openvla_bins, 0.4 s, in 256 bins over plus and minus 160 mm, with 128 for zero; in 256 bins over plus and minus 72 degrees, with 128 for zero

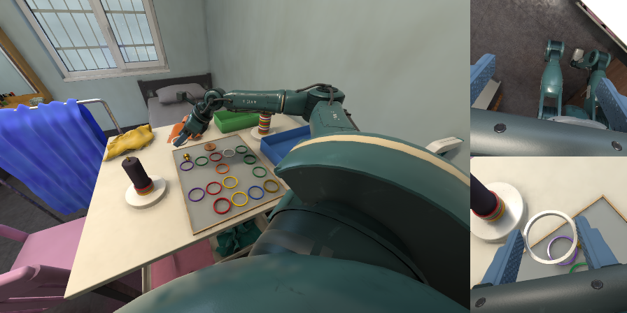R -206 -68 585, -70 53 47, 0 -66 75, 57. L -391 142 59, 0 76 65, 65 -50 58, 110. Base. Head -50 41. Camera 490, 0 -76 -65

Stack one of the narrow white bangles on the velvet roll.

79 142 70 128 120 120 117 128 128 128 128 128 128 255 128 128 128 128 128
